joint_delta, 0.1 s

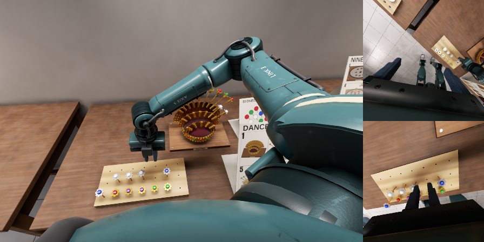R joints 89 36 -115 108 -98 63 -75, 402 -128 139, -1 6 -100, -52 -85 -4, 21. L joints 123 41 -97 92 -65 103 -128, 450 201 484, 0 0 -100, 0 -100 0, 110. Torso joints 458. Base. Head -36 46. Camera 95 -47 638, 57 -41 -72, -58 -81 0

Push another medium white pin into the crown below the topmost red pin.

R482425507462496514523500 L500500500500500500500500 E501500
